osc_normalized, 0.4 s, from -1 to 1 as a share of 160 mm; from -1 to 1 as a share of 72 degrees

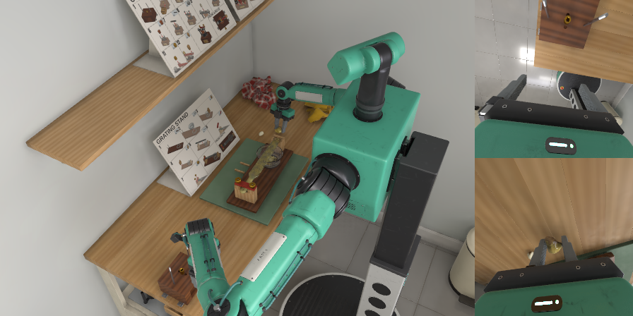R 575 -506 39, 3 18 -98, -98 20 0, 32. L 379 404 201, -1 0 -100, 1 -100 0, 110. Base. Camera -179 1010 1483, 40 -60 -69, -86 -51 -6

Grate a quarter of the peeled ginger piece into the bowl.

[-0.003, -0.003, -0.014, 0.007, 0.001, -0.006, 0.99, 0.000, 0.000, 0.000, 0.000, 0.000, 0.000, -1.00, 0.000, 0.000, 0.000]
